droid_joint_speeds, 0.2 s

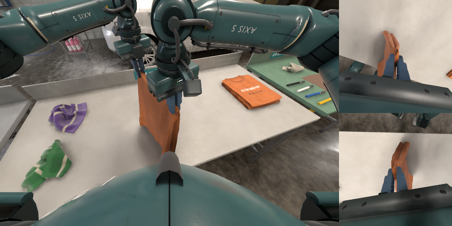R joints 105 17 -83 110 -75 99 61, 348 -14 1149, 5 -5 -100, -55 83 -7, 7. L joints 104 25 -91 75 -79 95 -96, 541 115 1149, 4 -5 -100, 54 -84 6, 8. Torso joints 466. Base. Head 0 48. Camera 108 0 1392, 67 0 -74, 0 -100 0

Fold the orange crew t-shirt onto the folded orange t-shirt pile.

[0.32, 0.04, -0.12, -0.15, 0.13, 0.03, -0.53, 0.96, 0.13, 0.06, 0.04, -0.01, 0.03, -0.01, 0.29, 0.96, -0.001, 0.000, 0.000, 0.00, 0.00, 0.00]
